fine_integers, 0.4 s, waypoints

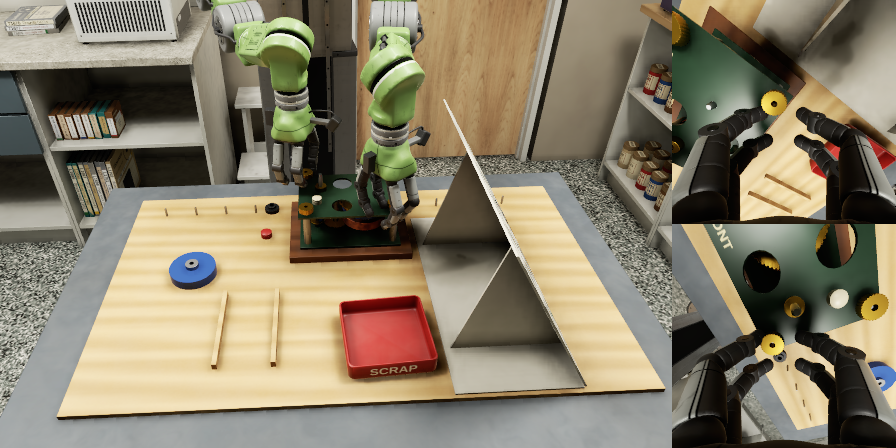R 499 -73 119, -1 1 -100, 90 -43 -1, 32, tips 20 -28 148, 18 20 146, -18 20 146, -18 -21 146. L 643 70 116, -1 0 -100, 87 50 -1, 30, tips 18 21 147, 18 -25 147, -18 -21 147, -18 21 147. Base. Camera 1405 -114 698, -78 10 -61, 14 99 -2
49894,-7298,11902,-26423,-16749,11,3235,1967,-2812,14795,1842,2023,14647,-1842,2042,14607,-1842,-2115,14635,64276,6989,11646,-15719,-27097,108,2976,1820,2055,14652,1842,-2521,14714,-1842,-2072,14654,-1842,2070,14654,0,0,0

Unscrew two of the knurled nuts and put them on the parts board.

48224,-7696,11927,-26491,-16788,-13,2452,1820,-1910,14629,1842,2128,14619,-1842,2023,14610,-1842,-2079,14630,62709,7665,11820,-15768,-27145,22,2406,1840,2075,14677,1842,-2019,14620,-1842,-2078,14649,-1842,2077,14650,6,-21,-8
